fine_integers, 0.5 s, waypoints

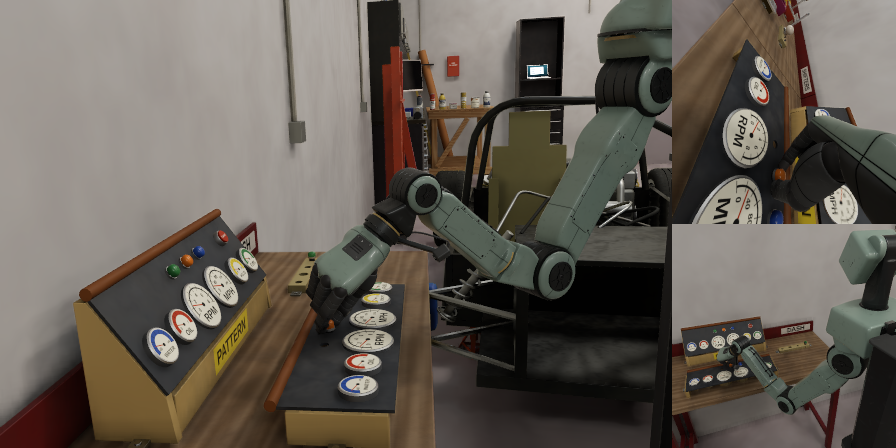R 690 283 72, 40 -27 -88, 60 80 3, 7, tips 19 38 149, 21 74 151, 9 54 76, -14 52 68. Base. Camera 629 1192 450, 5 -97 -23, -100 -3 -5
69042,28261,7232,8530,25091,-1827,748,1949,3761,14865,2113,7417,15059,854,5423,7607,-1378,5202,6764,0,0,0

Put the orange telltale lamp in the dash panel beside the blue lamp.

69069,28252,7191,8528,25091,-1824,1616,1936,3090,14859,1995,8034,14960,854,5322,8007,-1378,4902,7464,-6,0,-1
